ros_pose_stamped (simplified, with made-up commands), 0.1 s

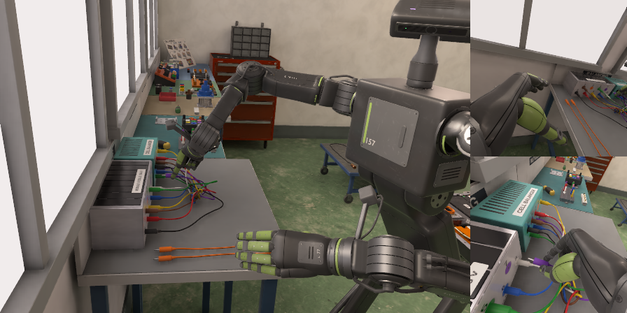R 537 -411 94, 41 -20 -89, -43 -90 0, 1, tips 16 35 125, 16 57 127, 6 45 63, -10 43 56, -22 42 51. L 526 161 191, -2 -85 -53, -96 17 -23, 96, tips 15 12 123, 21 -106 124, 4 -106 125, -13 -107 122, -28 -104 102. Base. Camera 872 685 602, -42 -83 -36, -90 42 6
right_pose: {position: {x: 0.5375, y: -0.4111, z: 0.0935}, orientation: {x: 0.948, y: -0.216, z: 0.227, w: 0.053}}
right_gripper: {position: 0.0014}
right_thumb: {thumb_x: 0.0160, thumb_y: 0.0345, thumb_z: 0.1251}
right_index: {index_x: 0.0158, index_y: 0.0570, index_z: 0.1265}
right_middle: {middle_x: 0.0065, middle_y: 0.0448, middle_z: 0.0630}
right_ring: {ring_x: -0.0100, ring_y: 0.0428, ring_z: 0.0558}
right_little: {little_x: -0.0221, little_y: 0.0423, little_z: 0.0511}
left_pose: {position: {x: 0.5263, y: 0.1615, z: 0.1909}, orientation: {x: 0.519, y: -0.704, z: 0.384, w: 0.295}}
left_gripper: {position: 0.0960}
left_thumb: {thumb_x: 0.0150, thumb_y: 0.0120, thumb_z: 0.1231}
left_index: {index_x: 0.0211, index_y: -0.1057, index_z: 0.1242}
left_middle: {middle_x: 0.0040, middle_y: -0.1062, middle_z: 0.1253}
left_ring: {ring_x: -0.0126, ring_y: -0.1069, ring_z: 0.1215}
left_little: {little_x: -0.0282, little_y: -0.1044, little_z: 0.1022}
base: {forward: 0.0000, left: 0.0000, turn_left: 0.000}

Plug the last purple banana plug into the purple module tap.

right_pose: {position: {x: 0.5585, y: -0.4029, z: 0.0894}, orientation: {x: 0.956, y: -0.178, z: 0.228, w: 0.044}}
right_gripper: {position: 0.0000}
right_thumb: {thumb_x: 0.0179, thumb_y: 0.0455, thumb_z: 0.1219}
right_index: {index_x: 0.0177, index_y: 0.0452, index_z: 0.1226}
right_ring: {ring_x: -0.0101, ring_y: 0.0431, ring_z: 0.0553}
right_little: {little_x: -0.0217, little_y: 0.0423, little_z: 0.0510}
left_pose: {position: {x: 0.5262, y: 0.1614, z: 0.1909}, orientation: {x: 0.519, y: -0.705, z: 0.383, w: 0.295}}
base: {forward: 0.0000, left: 0.0001, turn_left: 0.000}
